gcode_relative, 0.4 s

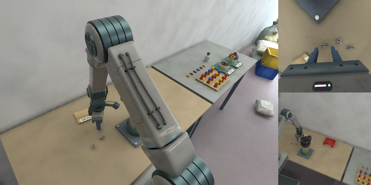R 523 -101 833, 0 1 -100, -72 70 1, 42. Base. Camera 65 210 1529, 45 -61 -65, -75 -66 10

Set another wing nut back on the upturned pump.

G91 G1 X0.7 Y-0.3 Z-28.4 A-0.6 B0.0 C2.5 S41.5
